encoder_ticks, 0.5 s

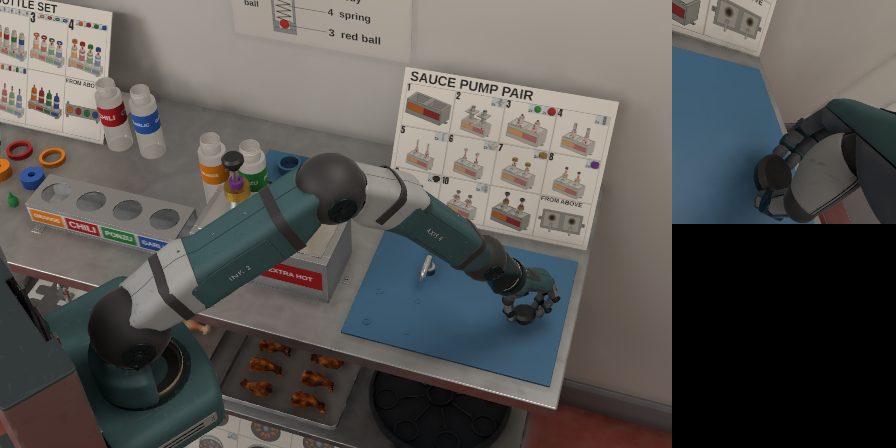R joints 16 57 83 3 0, 714 -172 46, 0 0 -100, 96 -27 0, 36, tips 15 19 124, 21 70 125, 4 69 125. Torso joints 673. Base. Camera -166 -826 1350, 41 57 -71, 80 -61 -3
2230,2700,2992,2077,2046,36,15,19,124,21,70,125,4,69,125,673,0,0,2048

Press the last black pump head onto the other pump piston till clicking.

2167,2517,3178,2075,2048,21,16,25,123,21,65,124,4,67,124,673,0,0,2048
